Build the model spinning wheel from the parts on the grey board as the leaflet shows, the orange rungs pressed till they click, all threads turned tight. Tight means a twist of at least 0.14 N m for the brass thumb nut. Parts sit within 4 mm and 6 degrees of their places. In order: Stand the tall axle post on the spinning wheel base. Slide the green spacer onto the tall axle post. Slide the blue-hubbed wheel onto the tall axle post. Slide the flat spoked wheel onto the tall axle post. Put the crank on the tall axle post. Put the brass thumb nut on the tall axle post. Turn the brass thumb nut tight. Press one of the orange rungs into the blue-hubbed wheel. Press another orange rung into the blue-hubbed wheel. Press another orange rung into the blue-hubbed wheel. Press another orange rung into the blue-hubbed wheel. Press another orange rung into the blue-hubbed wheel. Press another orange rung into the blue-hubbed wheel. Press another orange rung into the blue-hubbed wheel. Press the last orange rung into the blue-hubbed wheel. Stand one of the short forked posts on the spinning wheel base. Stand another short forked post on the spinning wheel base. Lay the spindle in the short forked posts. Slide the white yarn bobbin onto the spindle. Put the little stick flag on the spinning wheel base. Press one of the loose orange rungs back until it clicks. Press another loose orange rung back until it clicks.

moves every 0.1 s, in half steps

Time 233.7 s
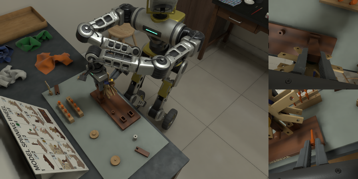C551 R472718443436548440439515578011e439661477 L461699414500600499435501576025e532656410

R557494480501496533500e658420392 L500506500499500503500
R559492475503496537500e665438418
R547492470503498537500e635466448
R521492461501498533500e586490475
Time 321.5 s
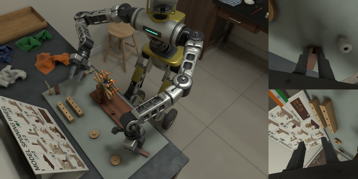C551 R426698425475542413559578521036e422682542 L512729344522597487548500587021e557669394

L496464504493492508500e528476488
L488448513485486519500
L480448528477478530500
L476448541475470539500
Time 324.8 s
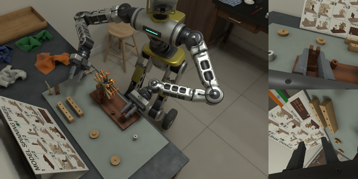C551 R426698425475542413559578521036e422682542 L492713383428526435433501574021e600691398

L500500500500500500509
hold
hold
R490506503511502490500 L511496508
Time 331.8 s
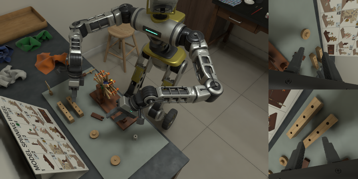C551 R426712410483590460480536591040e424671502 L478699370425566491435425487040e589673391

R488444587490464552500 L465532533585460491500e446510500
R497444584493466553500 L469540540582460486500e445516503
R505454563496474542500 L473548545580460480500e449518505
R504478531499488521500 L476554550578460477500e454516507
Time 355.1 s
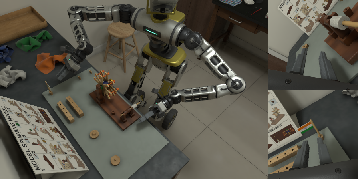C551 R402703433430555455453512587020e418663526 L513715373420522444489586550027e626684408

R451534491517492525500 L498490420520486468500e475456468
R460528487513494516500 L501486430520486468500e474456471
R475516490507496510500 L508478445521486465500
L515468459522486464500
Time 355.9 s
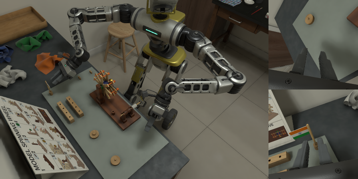C551 R395708431426550456449500586020e418665524 L519702357458573446516564575027e614665397

hold
L503502501502498499500
hold
L500500500
R495502498
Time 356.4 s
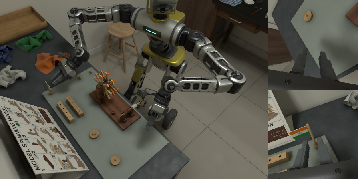C551 R395708431426550456449500586020e418665524 L521701358462577448518561577027e613664396

R479514488
R465524479
R468522480
R477516485
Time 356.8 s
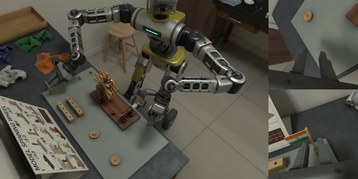C551 R389711428426550456449500586020e419667521 L521701358462576448518561577027e613664396

R485510492
R491506496
hold
hold
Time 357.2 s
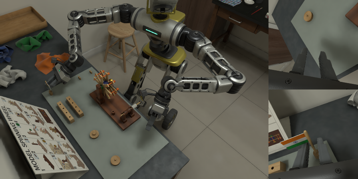C551 R387713427426550456449500586020e419667520 L521701358462576448518561577027e613664396

R500500500500500500497
hold
R500500500500500500497
hold
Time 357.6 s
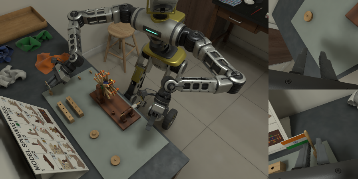C551 R387713427426550456449500586014e419667520 L521701358462576448518561577027e613664396

R500500500500500500497
hold
R500500500500500500497
hold
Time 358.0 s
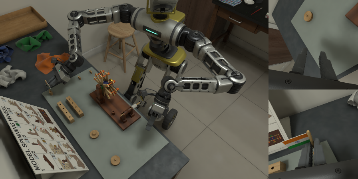C551 R387713427426550456449500586006e419667520 L521701358462576448518561577027e613664396

R500500500500500500497
hold
hold
R500500500500500500508
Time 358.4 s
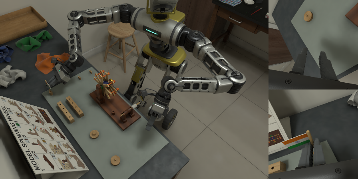C551 R387713427426550456449500586005e419667520 L521701358462576448518561577027e613664396

R499498498
R499492498
R500482500
R500468500e498480505
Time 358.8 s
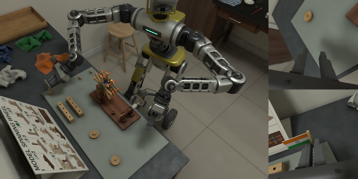C551 R387710427426550456449500586005e419667520 L521701358462576448518561577027e613664396

R500458500
R500466500
hold
R498496501
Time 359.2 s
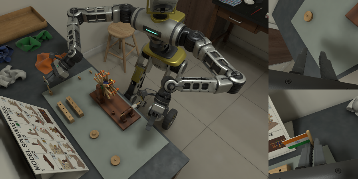C551 R387705427426550456449500586005e419663521 L521701358462576448518561577027e613664396

hold
hold
hold
R511476495499500498490
R525450487
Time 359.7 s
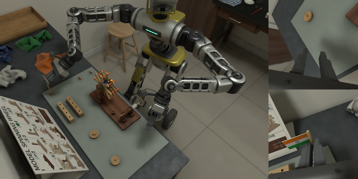C551 R388701426426550456449501586005e419663521 L521701358462576448518561577027e613664396

R550434475
R574434465
R592438456
R600446454e521466427
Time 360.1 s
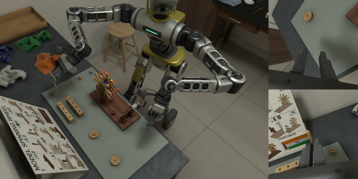C551 R405687418426551456449501586005e420657512 L521701358462576448518561577027e613664396

R604452453
R606458452
R610466452
R613474453
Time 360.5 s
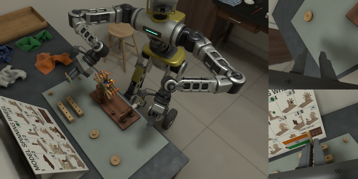C551 R425680409426551456449501586005e428651495 L521701358462576448518561577027e613664396

R613482453
R614490454500498500500
R614502456
R614516459
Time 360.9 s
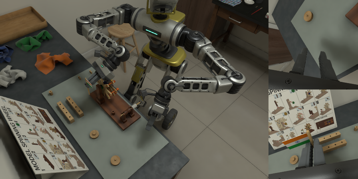C551 R453678398426551455448500586005e441650477 L521701358462576448518561577027e613664396

R611534462
R605550468e580520440
R587568477
R566578485
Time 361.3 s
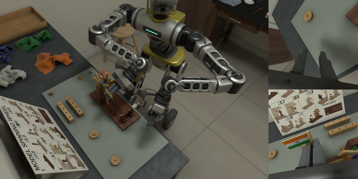C551 R472688393426550455449500586005e458655464 L521701358462576448518561577027e613664396

R538576492
R517562498
R504536500
hold
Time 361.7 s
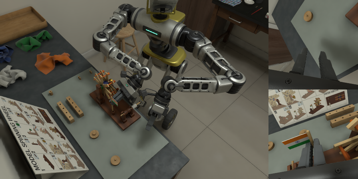C551 R477701392426550455448501586005e462662461 L521701358462576448518561577027e613664396

hold
hold
R500506500502500499500
R500510500
R500514500
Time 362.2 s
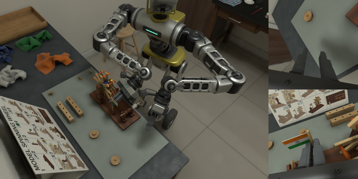C551 R477701392427551456448500586005e463663461 L521701358462576448518561577027e613664396

R500512500
R500508500
hold
hold
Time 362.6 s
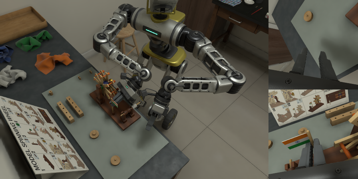C551 R477703392427551455448500586005e463664461 L521701358462576448518561577027e613664396

hold
R500512500
R500522500
R500524500
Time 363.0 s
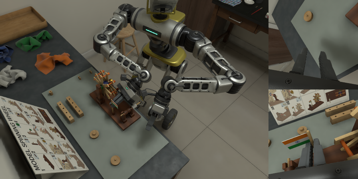C551 R477706392426551455448500586005e463665461 L521701358462576448518561577027e613664396

R500518500
R500512500
hold
hold
R500500500500500500510
